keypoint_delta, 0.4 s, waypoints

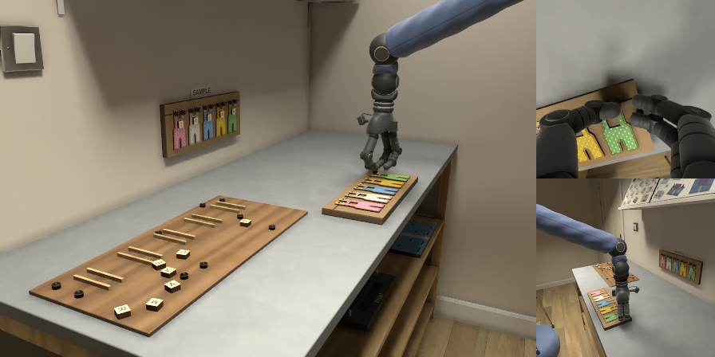R 340 387 1431, 0 100 -1, 76 1 66, 14, tips 0 -19 158, 15 18 160, -15 18 160. Base. Camera 418, 0 28 96, 100 -1 0

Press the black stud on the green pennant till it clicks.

R500496500499501498506501503t500498503i500500500m500500500 B500500500
